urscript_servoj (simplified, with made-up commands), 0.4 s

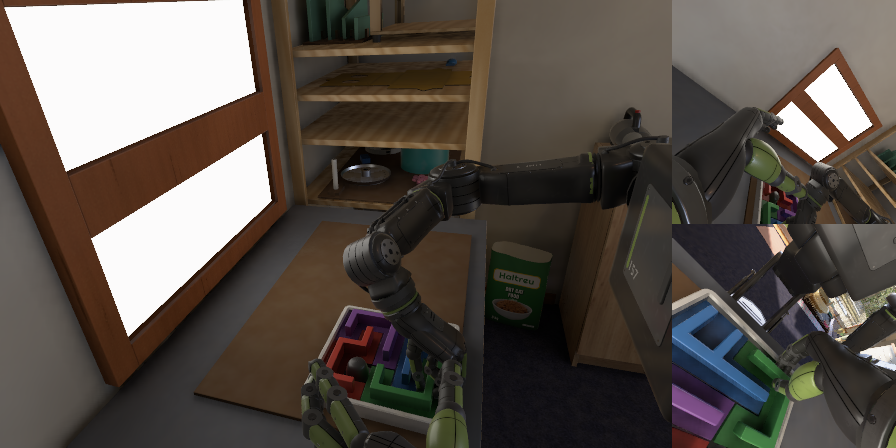R joints 81 6 -86 81 116 -91 -110, 354 70 47, 5 20 -98, -100 -3 -6, 9, tips 15 32 125, 23 56 125, 7 55 125, -10 43 56, -22 42 51. L joints 3 26 45 135 88 -71 63, 379 283 283, 36 -93 -4, -93 -36 -8, 96, tips 15 12 123, 21 -106 124, 4 -106 125, -13 -107 122, -28 -104 102. Torso joints 318. Base. Camera 321 544 570, 30 -84 -46, -95 -31 -6
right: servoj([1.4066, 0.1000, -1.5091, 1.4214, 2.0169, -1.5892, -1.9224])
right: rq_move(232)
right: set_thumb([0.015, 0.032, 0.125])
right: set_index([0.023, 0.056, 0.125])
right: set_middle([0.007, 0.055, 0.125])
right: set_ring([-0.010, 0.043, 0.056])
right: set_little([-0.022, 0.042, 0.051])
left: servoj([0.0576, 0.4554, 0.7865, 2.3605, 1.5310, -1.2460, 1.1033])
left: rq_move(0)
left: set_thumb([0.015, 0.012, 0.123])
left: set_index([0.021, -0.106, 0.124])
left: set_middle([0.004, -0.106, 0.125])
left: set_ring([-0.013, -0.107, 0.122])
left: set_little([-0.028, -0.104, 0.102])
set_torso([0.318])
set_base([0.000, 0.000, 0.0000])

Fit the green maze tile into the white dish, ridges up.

right: servoj([1.4606, 0.1018, -1.5021, 1.4282, 2.0690, -1.6034, -1.9057])
right: rq_move(205)
right: set_thumb([0.015, 0.030, 0.124])
right: set_index([0.023, 0.060, 0.125])
right: set_middle([0.007, 0.061, 0.125])
right: set_ring([-0.010, 0.043, 0.059])
right: set_little([-0.022, 0.042, 0.054])
left: servoj([0.0592, 0.4577, 0.7869, 2.3612, 1.5312, -1.2463, 1.1066])
